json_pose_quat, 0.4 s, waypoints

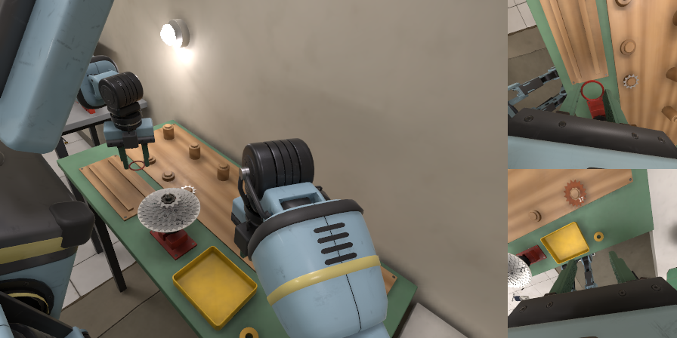R 373 -301 228, 0 0 -100, -17 -99 0, 60. L 405 170 147, 1 0 -100, 89 -45 1, 41. Base. Camera 139 -455 652, 61 49 -62, 69 -72 10
{"right": {"position": [0.373, -0.301, 0.228], "rotation": [0.000, 0.996, -0.085, 0.002], "gripper": 0.060}, "left": {"position": [0.405, 0.170, 0.147], "rotation": [0.003, 0.852, 0.523, 0.003], "gripper": 0.041}, "base": [0.000, 0.000, 0.000]}

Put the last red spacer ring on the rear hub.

{"right": {"position": [0.373, -0.301, 0.227], "rotation": [0.001, 0.996, -0.086, 0.003]}, "left": {"position": [0.396, 0.041, 0.192], "rotation": [0.001, 0.911, 0.412, 0.000], "gripper": 0.028}}
